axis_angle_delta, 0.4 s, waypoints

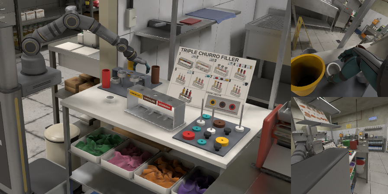R 520 -412 59, 25 17 -95, 54 -84 0, 60, tips 13 2 105, 18 75 105, 3 75 105. Base. Camera -1279 -1720 890, 75 53 -41, 59 -81 3

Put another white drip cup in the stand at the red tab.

position: 0.0 0.0 -3.4; rotation: -0.91 -0.29 -0.30 0.6; gripper: 3.6; thumb: 0.0 1.2 0.0; index: 0.0 -1.4 0.0; middle: 0.0 -1.3 0.0
base: 0.1 0.0 0.0
